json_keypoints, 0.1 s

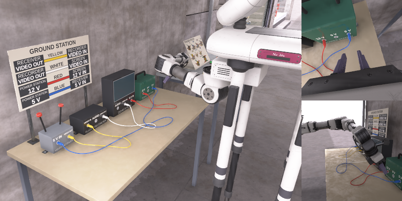R 746 -466 134, 55 0 -84, -1 -100 0, 34. Base. Camera -102 1159 785, 47 -78 -41, -85 -52 2
{"arm": {"points": [680.3, -465.1, 234.2, 746.2, -438.8, 133.8, 745.6, -492.5, 133.7]}, "base": [0.0, 0.0, 0.000]}

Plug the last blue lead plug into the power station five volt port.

{"arm": {"points": [646.9, -465.8, 256.5, 712.2, -439.0, 155.9, 711.8, -492.7, 155.6]}}
